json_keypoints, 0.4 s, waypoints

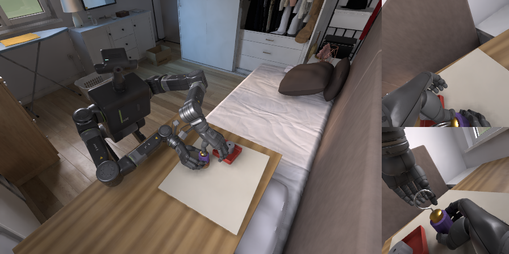R 624 59 57, 69 60 -40, 68 -73 7, 40, tips 15 19 124, 21 75 125, 4 75 125, -12 74 122, -27 69 109. L 679 56 123, 0 0 -100, -96 -29 0, 55, tips 14 -13 125, 21 -82 125, 4 -83 125, -12 -83 122, -28 -85 109. Base. Camera 995 -365 779, -53 51 -68, 72 70 -4
{"right": {"points": [540.5, -13.2, 104.4, 603.2, 81.3, 54.9, 644.0, 36.9, 58.9], "thumb": [15.3, 19.2, 124.3], "index": [21.4, 74.6, 125.5], "middle": [4.0, 74.6, 125.0], "ring": [-12.4, 73.5, 121.6], "little": [-27.3, 69.3, 109.5]}, "left": {"points": [678.6, 56.5, 243.1, 643.2, 45.0, 123.1, 714.5, 67.0, 123.1], "thumb": [14.0, -12.6, 125.1], "index": [20.6, -81.9, 125.4], "middle": [4.3, -82.6, 125.1], "ring": [-12.5, -82.6, 122.0], "little": [-27.6, -84.7, 109.4]}, "base": [0.0, 0.0, 0.000]}

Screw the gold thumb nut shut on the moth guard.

{"right": {"points": [541.1, -13.1, 99.1, 608.4, 75.6, 48.9, 639.1, 42.2, 51.8], "thumb": [13.5, 53.3, 113.3], "index": [20.1, 54.4, 120.5], "middle": [4.0, 62.8, 122.0], "ring": [-12.4, 70.1, 120.7], "little": [-27.2, 69.7, 109.5]}, "left": {"points": [642.1, 71.7, 242.1, 608.3, 55.3, 122.0, 676.4, 88.1, 122.2], "thumb": [15.4, -11.5, 124.1], "ring": [-12.4, -82.2, 121.8], "little": [-27.5, -84.7, 109.4]}}
